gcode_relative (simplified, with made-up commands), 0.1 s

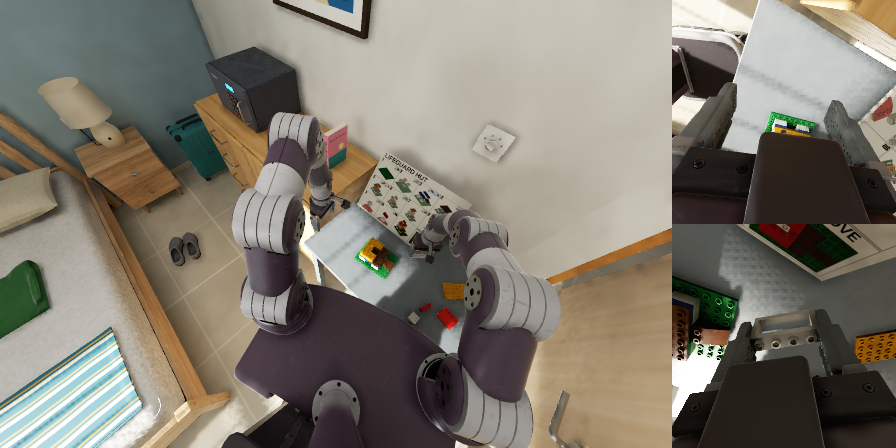R 506 -111 85, -1 -1 -100, 36 -93 1, 63. L 422 285 203, 1 0 -100, 100 -9 1, 94. Base. Camera 6 31 935, 48 23 -85, 43 -90 0

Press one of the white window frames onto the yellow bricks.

T1 G91 G1 X-1.8 Y25.0 Z4.1 A0.0 B0.1 C-5.6 S53.0
